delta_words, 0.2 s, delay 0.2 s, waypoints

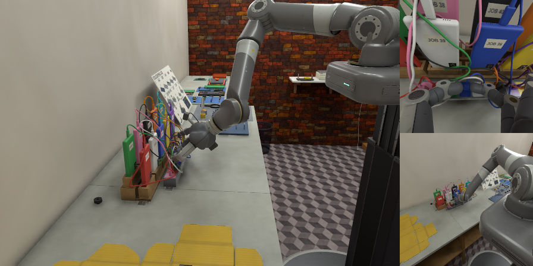R -96 470 1049, -75 64 17, 18 -5 98, 14, tips 0 -19 156, 30 125 157, 0 18 160, -30 125 157. Base. Camera 1338, 0 34 94, 100 1 0

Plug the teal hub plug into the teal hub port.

R left 2 down 2 tipaway 0 close 11t500506501i500500500m500493500r500499500 B500500500
